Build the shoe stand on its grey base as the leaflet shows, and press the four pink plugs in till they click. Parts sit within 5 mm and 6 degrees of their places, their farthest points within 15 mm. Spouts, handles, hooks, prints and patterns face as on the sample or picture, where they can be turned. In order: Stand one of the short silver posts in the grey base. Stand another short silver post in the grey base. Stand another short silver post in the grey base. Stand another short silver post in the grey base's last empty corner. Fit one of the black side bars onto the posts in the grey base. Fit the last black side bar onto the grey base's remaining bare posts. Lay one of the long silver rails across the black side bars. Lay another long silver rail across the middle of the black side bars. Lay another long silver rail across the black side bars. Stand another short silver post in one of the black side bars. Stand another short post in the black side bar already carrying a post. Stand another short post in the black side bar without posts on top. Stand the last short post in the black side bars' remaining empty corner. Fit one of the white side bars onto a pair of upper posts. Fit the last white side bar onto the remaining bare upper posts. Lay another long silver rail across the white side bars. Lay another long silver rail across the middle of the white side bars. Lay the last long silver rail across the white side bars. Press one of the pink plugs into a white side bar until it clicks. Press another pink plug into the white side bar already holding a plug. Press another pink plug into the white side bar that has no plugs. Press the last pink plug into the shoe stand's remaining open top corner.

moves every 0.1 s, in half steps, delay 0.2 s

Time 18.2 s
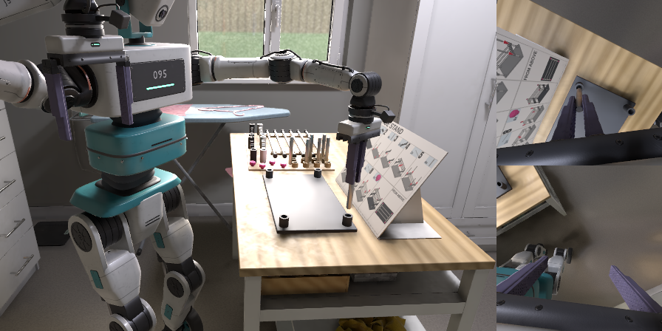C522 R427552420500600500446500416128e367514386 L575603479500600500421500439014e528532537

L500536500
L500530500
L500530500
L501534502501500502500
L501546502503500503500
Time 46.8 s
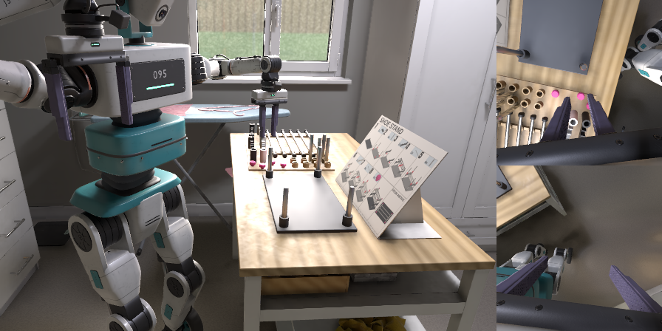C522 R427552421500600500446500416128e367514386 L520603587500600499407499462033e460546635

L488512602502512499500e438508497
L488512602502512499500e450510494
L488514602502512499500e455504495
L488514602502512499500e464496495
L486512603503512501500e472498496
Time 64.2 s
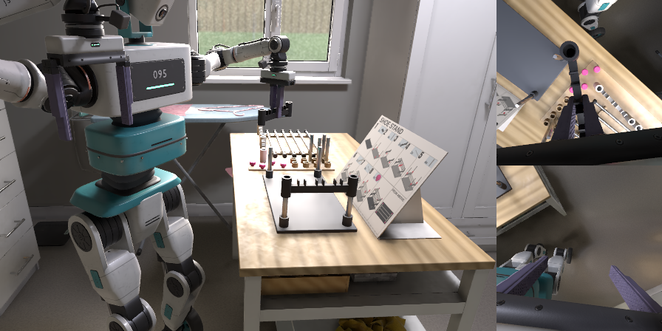C522 R427552420500600500446500416128e367514386 L528585593499600500421500562015e468535635

hold
B500500496
B501500488
B502500479
L501500497 B502500470
B503500463
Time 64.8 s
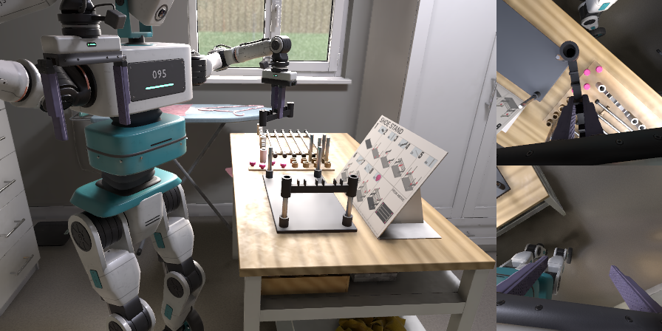C522 R424552420500600500443500418128e363514387 L531586588500600500423500564015e473535632

R498500501 B504500455
B504500448
R499500498 L501498497 B505499442
B505499437
B506500432
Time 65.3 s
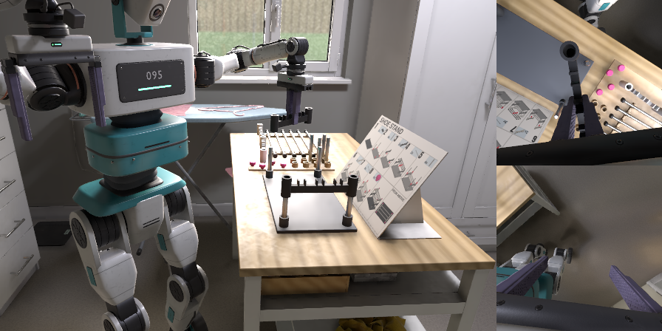C522 R408552418500600500429500430128e342514397 L544586563499600500436500577015e495535617

B506500428
L500500500 B506500424
R498500501 L499500498499500498500 B506499422
B507499421
B507500421
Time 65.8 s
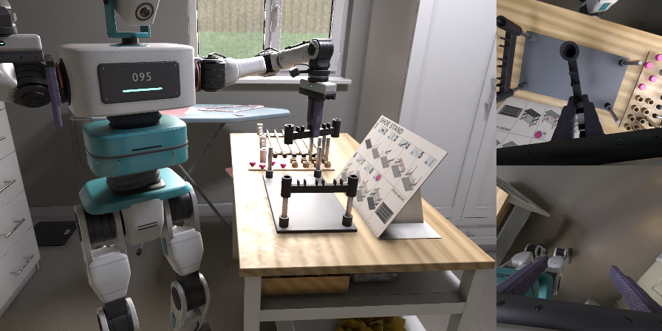C522 R383552420500600500412500453128e314514419 L555586521500600500461500592015e524535587

B506500421
B506499423
B506499425
B506500428
B506500432
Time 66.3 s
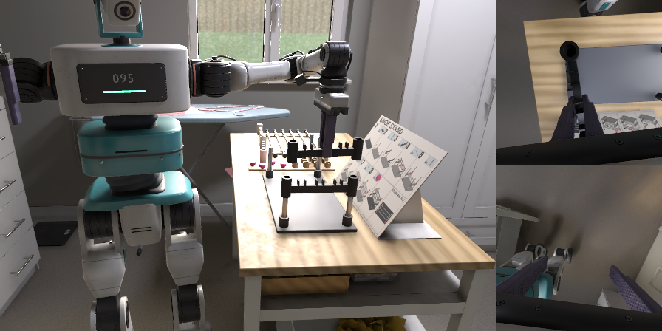C522 R358552430500600500402500481128e292514450 L553586474500600500490500600015e543535547

B506500438
B505500444
L501498502 B504500450
R500500500 B503500456
L501500502 B503500464
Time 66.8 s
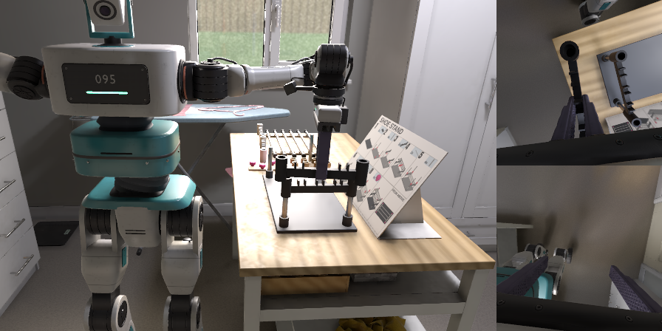C522 R342552442500600500400500505128e283514477 L542585440500600500514500599015e549535513

R502500499 B502500473
B502499481
L501500502 B501500489
R499500498 B499500498
B492500507
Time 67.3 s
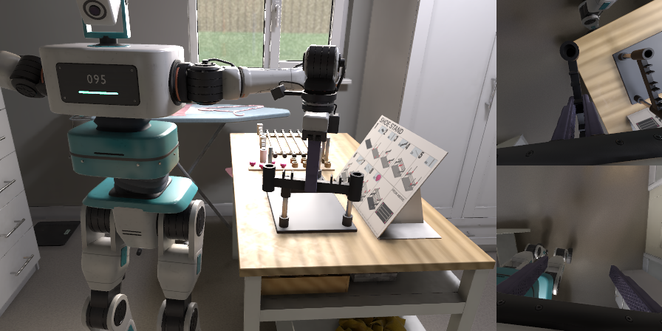C522 R337552448500600500401500514128e280514489 L535585427500600500523500597015e549535499

B481500517
L502498504 B470499527
R502498506 L503498507 B460499536
B452498544
B446497550
